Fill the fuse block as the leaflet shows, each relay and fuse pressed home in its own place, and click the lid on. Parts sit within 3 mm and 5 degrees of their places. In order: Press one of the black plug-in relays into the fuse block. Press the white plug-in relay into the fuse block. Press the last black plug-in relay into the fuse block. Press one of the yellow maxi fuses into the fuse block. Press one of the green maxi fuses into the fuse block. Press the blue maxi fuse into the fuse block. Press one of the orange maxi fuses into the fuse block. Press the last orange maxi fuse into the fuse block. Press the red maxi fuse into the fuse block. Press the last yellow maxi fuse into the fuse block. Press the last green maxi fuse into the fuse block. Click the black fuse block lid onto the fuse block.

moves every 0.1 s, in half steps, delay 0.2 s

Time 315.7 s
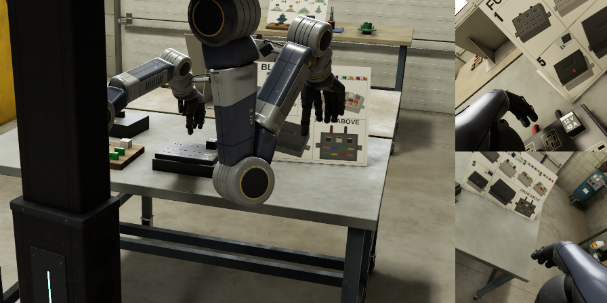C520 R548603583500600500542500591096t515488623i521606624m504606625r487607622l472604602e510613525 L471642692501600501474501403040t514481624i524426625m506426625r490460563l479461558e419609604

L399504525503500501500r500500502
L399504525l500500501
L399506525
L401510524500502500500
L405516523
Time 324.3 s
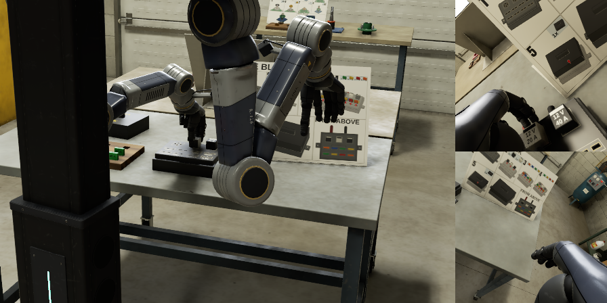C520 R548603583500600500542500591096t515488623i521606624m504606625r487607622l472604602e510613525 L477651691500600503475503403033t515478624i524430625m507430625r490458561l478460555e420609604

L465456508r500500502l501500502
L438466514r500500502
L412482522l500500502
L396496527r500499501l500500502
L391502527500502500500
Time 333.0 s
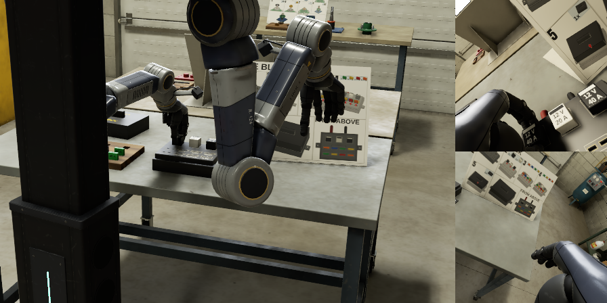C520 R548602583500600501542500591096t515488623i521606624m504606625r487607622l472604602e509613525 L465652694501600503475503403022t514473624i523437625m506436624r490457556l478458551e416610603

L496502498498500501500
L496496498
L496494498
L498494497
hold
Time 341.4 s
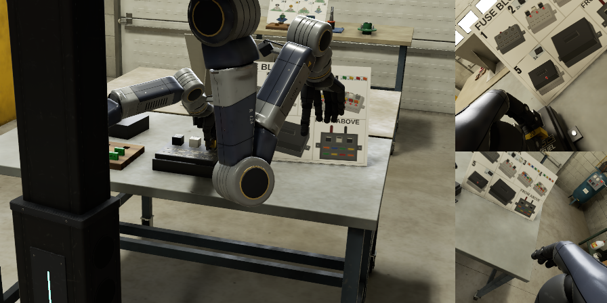C520 R548603583500600500542500591096t515488623i521606624m504606625r487607622l472604602e510613525 L489646676504599514473515405004t515463624i525445626m507444625r490458556l478458551e416612597

hold
hold
L498504501497496499500
L498508501493492497500t503483494i497510496r500499500
L497508499
L497508499499498498500
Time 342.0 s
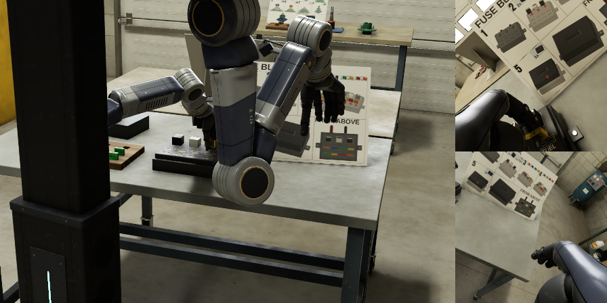C520 R548603583500600500542500591096t515488623i521606624m504606625r487607622l472604602e510613525 L488647676505599512476513404004t515463624i524445626m507444625r490458556l478458551e417611597

L497510499
L497510499
hold
L496504498
hold
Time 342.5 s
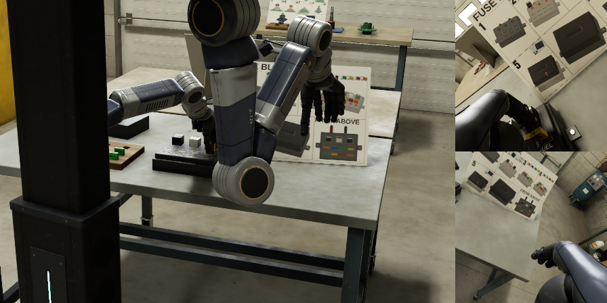C520 R548603583500600500542500591096t515488623i521606624m504606625r487607622l472604602e510613525 L488649676505599512477512403004t515463624i524445626m507444625r490457556l478458551e417611597

hold
L499514498t504478491i497512495m499509495l500500501
L498524497498500501500t506465482i496518491m498516491
L496530498t507457474i495523488m498520488
L496532498497500502500
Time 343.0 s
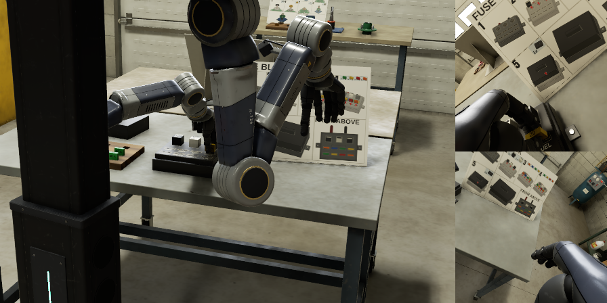C520 R548603583500600500542500591096t515488623i521606624m504606625r487607622l472604602e510613525 L489650676505599512477513403003t515463624i523445625m507444625r490457556l478458551e417611597

L493532497t507458474m498520488
L494524499l501500500
L494512502
L496502500498500501500
L496496500
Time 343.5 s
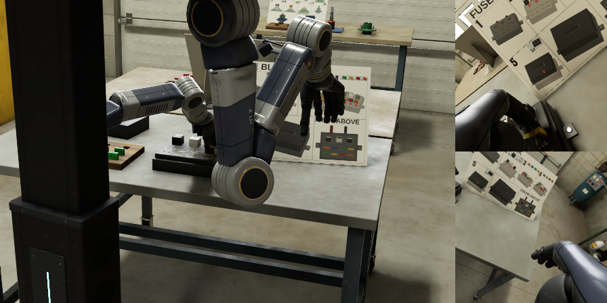C520 R548603583500600500542500591096t515488623i521606624m504606625r487607622l472604602e510613525 L489652676505599512477513404002t515462624i523445625m506445625r490457556l478458551e417611597

L496494500
hold
hold
Lt503476490i498512495m499511494
L497498502t500501500i500501500m500501500
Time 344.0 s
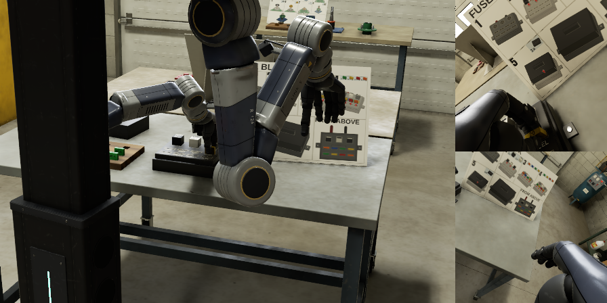C520 R548603583500600500542500591096t515488623i521606624m504606625r487607622l472604602e510613525 L489651676505599512477512403002t515462624i523445625m506445625r490457556l478458551e417612597

Lt500501500i500499500m500499500
Lt500502500i500497500m500497500
Lt500502500i500496500m500495500
Li499497500
L497496502t500501499m500495500
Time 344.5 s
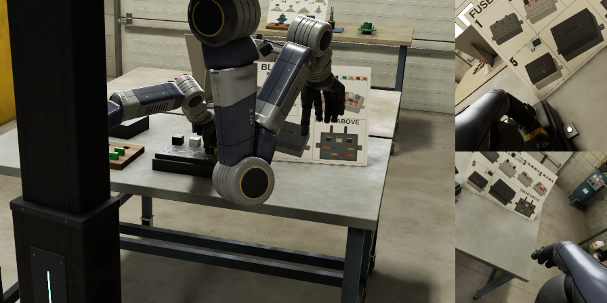C520 R548603583500600500542500591096t515488623i521606624m504606625r487607622l472604602e510613525 L488651676505599512477512404008t515466624i524442626m506444625r490457556l478458551e417612597

L497482502m500495500
L493466504m500494501
L481456503
L462458503t500504501i501496500m500497501r500501502l501502502
L436472508t500503501m500499500r500502506l500501503
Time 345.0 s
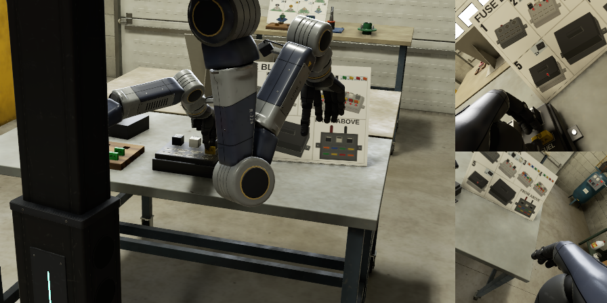C520 R548603584500600500542500591096t515488623i521606624m504606625r487607622l472604602e510613525 L488647677505599512477513404013t515467623i523440626m506438625r490457556l478458551e417611597

R496498498 L413486513503500501500r500501505l500502506
L400496515504502500500
L398502516r500500502l500500503
L397504517503502501500r500500502l500500502
L398504516506502501500
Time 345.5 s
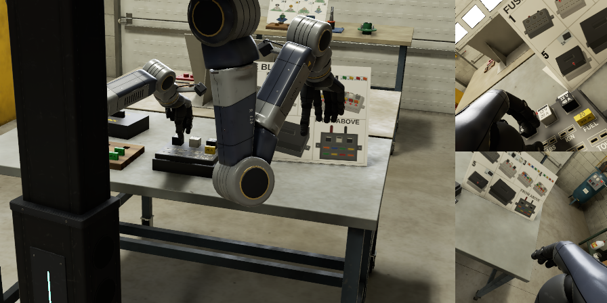C520 R548603583500600500542500591096t515488623i521606624m504606625r487607622l472604602e510613525 L464642680505599513476514404019t515470624i524436626m506437625r490459562l478460557e407614588

L398504516r500500502
L398506516503502501500l501500501
L398512516503502501500
L403518515503502501500r500501501
L422526512503500501500
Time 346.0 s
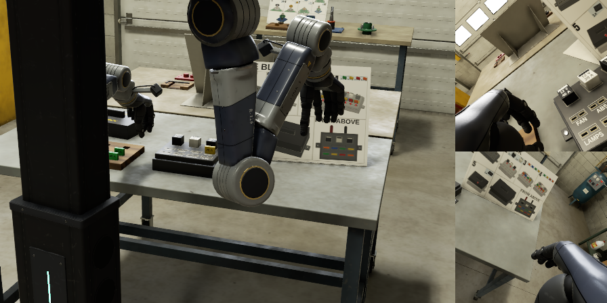C520 R548603583500600500542500591096t515488623i521606624m504606625r487607622l472604602e510613525 L439643685505599516474517405019t515470624i524436626m506437625r490459565l479461559e404615581

L443534508503500501500
L466532503
L487524499
L497514499
hold
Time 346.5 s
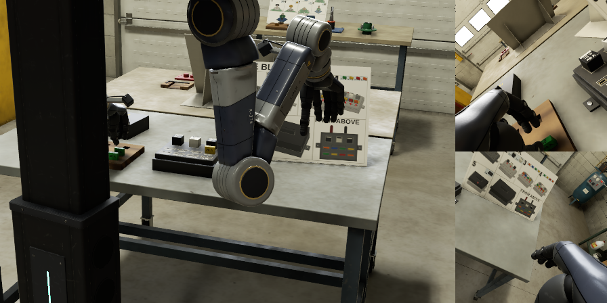C520 R548603584500600500542500591096t515488623i521606624m504606625r487607622l472604602e510613525 L423651687505598518474519405019t515470624i524436626m506437625r490460566l479461560e404614578

hold
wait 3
L501498497
hold
hold
hold
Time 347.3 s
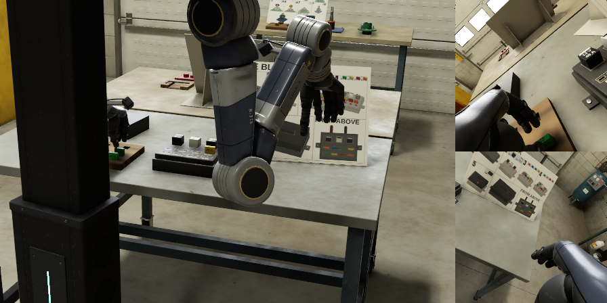C520 R548603584500600500542500591096t515488623i521606624m504606625r487607622l472604602e510613525 L423652687505598518474519405019t515470624i524436626m506437625r490460566l479461560e403614577

L499518498
L499534498t500496500i500505500m500504500
L499532498t500495500i500506500m500505500
L499518498t500495500i500506500m500505500
L499508498t500495500i500507500m500505500
Lt500495500i500506500m500505500
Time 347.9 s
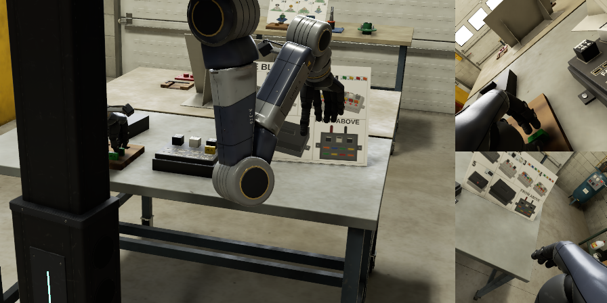C520 R548603584500600500542500591096t515488623i521606624m504606625r487607622l472604602e510613525 L423658687505598518474519405011t515466624i524441626m506441625r490460566l479461560e403614577

Lt500499500i500503499m500501500
Lt501493497i499505497m500502498l500500499
L499500498t502486495i498507497m500505497r500500497l500500497
L499488498t502481493i497509496m500507496
L499474498t502483494r500500497l501500497
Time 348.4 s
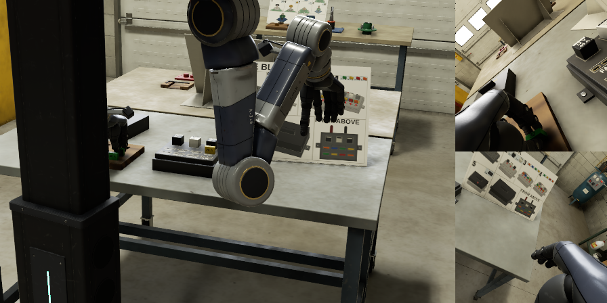C520 R548603583500600500542500591096t515488623i521606624m504606625r487607622l472604602e510613525 L423659687505598518474519405006t515465625i524445626m506443625r490460566l479461559e403614577

L500464500t502483494m499507497r500500497
L503458498l500500498
L517452496r500500497l500500498
L532448494
L558458491498500501500t503483494i499509497r500499497l500499498
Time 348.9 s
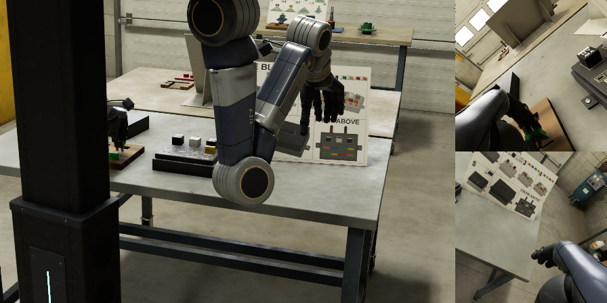C520 R548603584500600500542500591096t515488623i521606624m504606625r487607622l472604602e510613525 L423652687505598518474519405004t514463624i523445625m506444625r491460561l479460555e403614577

L584472486
L596486483498500501500
L598496482497500499500r499499499l500499498
L599500484497500499500
L599498484497500499500
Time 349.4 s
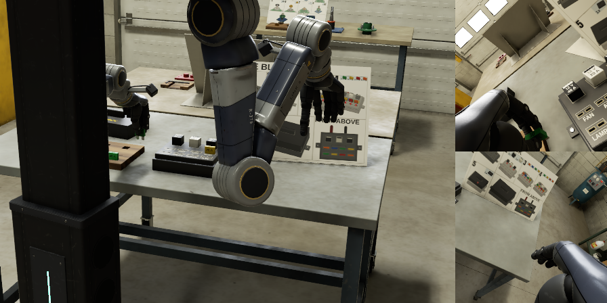C520 R548603584500600500542500591096t515488623i521606624m504606625r487607622l472604602e510613525 L444643684504598517474517405004t514464624i524445626m506444625r491459557l479459552e404614582

L598498482r500499499
L595500481498502501500
L583504484
L566506488
L540512491499500498500
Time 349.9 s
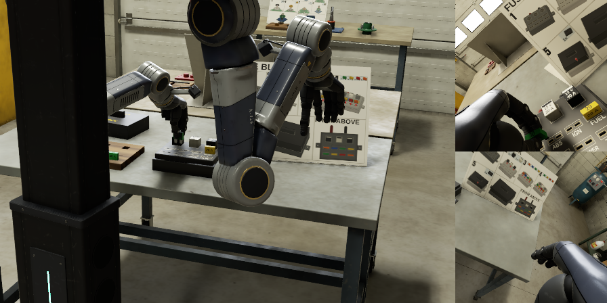C520 R548603584500600500542500591096t515488623i521606624m504606625r487607622l472604602e510613525 L471643680504599515473515405004t514464624i524445626m506444625r490458556l478459551e410613592

L518516495
hold
L499502498
hold
hold
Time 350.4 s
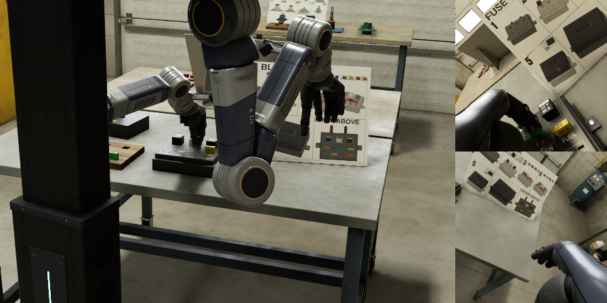C520 R548603583500600500542500591096t515488623i521606624m504606625r487607622l472604602e510613525 L479646679504599514473515405004t514464624i524445626m506444625r490458556l478459551e412613594

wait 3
L496498498
hold
L497500499
hold
L498498501500498500500
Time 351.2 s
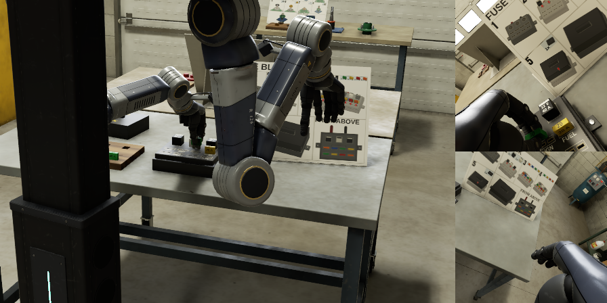C520 R548603583500600500542500591096t515488623i521606624m504606625r487607622l472604602e510613525 L479646679504599514473515405004t514464624i524445626m506444625r490458556l478459551e412613594

L500502500497494499500
L500506500496490500500
L499510498496492500500
L499510498
L497510499
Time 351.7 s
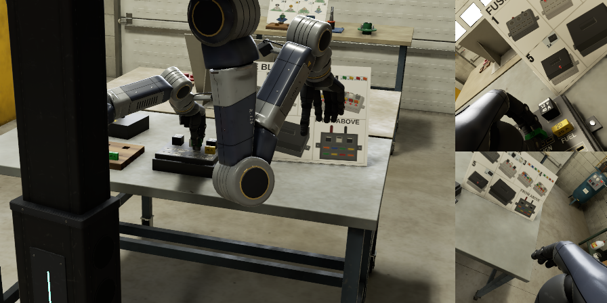C520 R548603584500600500542500591096t515488623i521606624m504606625r487607622l472604602e510613525 L479647679503599512478512403004t514464624i524445626m506444625r490458556l478459551e414613595

L497510499
hold
hold
hold
L497516499t504478491i497511496m500509496
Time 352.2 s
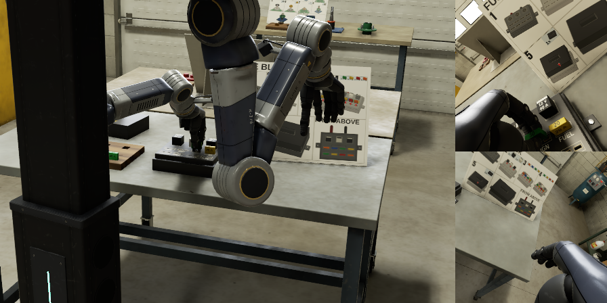C520 R548603583500600500542500591096t515488623i521606624m504606625r487607622l472604602e510613525 L479649679504599512479512403004t514463624i524445626m506444625r490458556l478459551e414612595

L496526498t506465482i495518492m499516492r500500501l500500501
L497530495498500501500t508458474i494523488m498520488
L495532496497498502500t509458474i497524488m499520488r500499500
L494532499
Lt507459475l500500499
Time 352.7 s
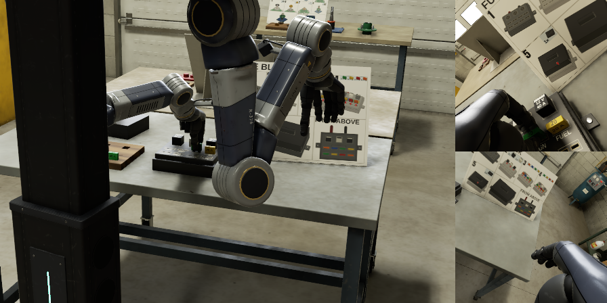C520 R548602583500600500542500591096t515488623i521606624m504606625r487607622l472604602e510613525 L479651679503599512479513403002t515462623i523445626m506444624r490457557l478459552e414612595

L497514499
L497502499496500500500
L497496499498500501500
L497494499
hold
